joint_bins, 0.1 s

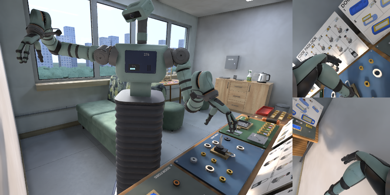R joints -22 93 47 118 117 -91 53, 358 -432 399, 0 0 -100, 100 0 0, 81, tips 13 -10 103, 18 89 104, 3 90 105. L joints 16 16 3 120 44 -146 103, 420 346 166, 0 0 -100, -62 -79 0, 81, tips 13 10 103, 20 -89 104, 6 -89 105. Torso joints 364. Base. Camera 989 58 421, -97 -2 -25, -3 100 4

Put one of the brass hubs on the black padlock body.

128 128 128 128 128 128 128 255 128 128 128 128 128 128 128 128 128 125 131 125 126 125 135 128 243 128 123 129 128 133 128 128 132 128 128 128 128 128
